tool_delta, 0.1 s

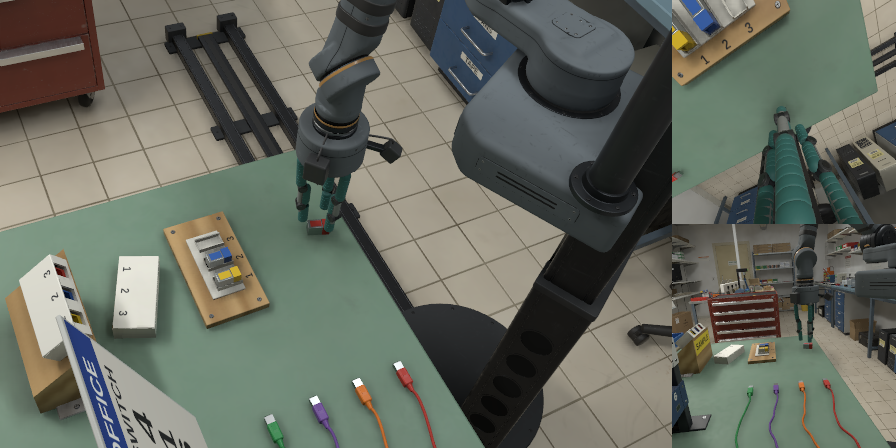R 90 934 762, 0 100 0, -63 0 77, 36. Base. Camera 1842, 10 78 62, 99 -12 0

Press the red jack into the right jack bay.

R501499503500500500500 B500500500
